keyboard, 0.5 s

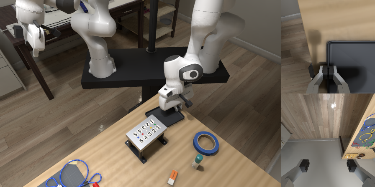R -435 417 622, -29 93 -23, 62 0 -78, 80. L 205 775 594, 20 91 -35, -87 0 -50, 2. Camera 799, 0 74 67, 100 0 0

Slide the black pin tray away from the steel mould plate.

L> r4 z12
